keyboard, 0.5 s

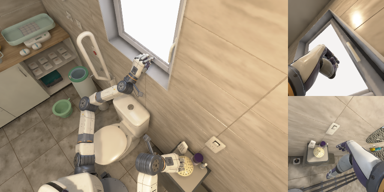R 108 839 143, 0 100 0, 98 0 21, 96, tips 15 -12 123, 21 106 124, 4 106 125, -13 107 122, -28 104 102. L 42 666 651, 73 0 68, 0 100 0, 0, tips 21 -45 81, 17 -47 124, 6 -43 74, -10 -40 66, -22 -39 60. Base. Camera 2168, -1 85 52, 100 1 0

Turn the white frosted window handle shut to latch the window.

L> a74 f12 s42
